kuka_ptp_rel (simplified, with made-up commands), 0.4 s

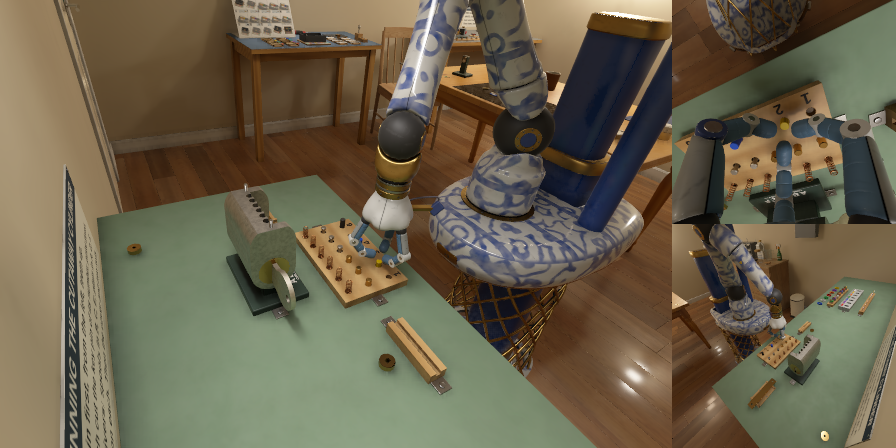R joints 41 26 47 135 -36 33 -1, 378 4 38, -1 -1 -100, 81 59 -1, 19, tips 0 -17 132, 15 9 133, -15 9 132. Torso joints 494. Base. Camera 767 443 514, -44 -69 -58, -87 49 7

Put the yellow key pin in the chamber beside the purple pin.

PTP_REL {A1 -3.35, A2 2.49, A3 -3.98, A4 0.33, A5 -3.75, A6 -2.79, A7 3.36}
GRIP(18.7)
